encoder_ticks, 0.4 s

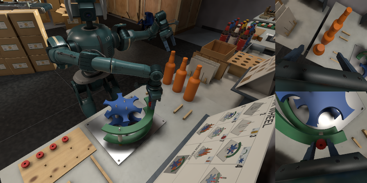R joints 103 -10 -114 47 -62 81 168, 545 65 149, 0 0 -100, -89 45 0, 38. L joints 140 105 -97 132 -95 108 43, 313 453 303, 50 18 -85, 35 -94 0, 110. Torso joints 367. Base. Camera 919 -362 724, -57 49 -65, 63 78 3
3222,1936,755,2582,1337,2968,3965,38,3646,3243,946,3550,967,3272,2536,110,367,0,0,2048

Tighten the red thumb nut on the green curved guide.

3215,1938,771,2581,1319,2978,3782,38,3646,3243,946,3550,967,3272,2536,110,367,0,0,2048
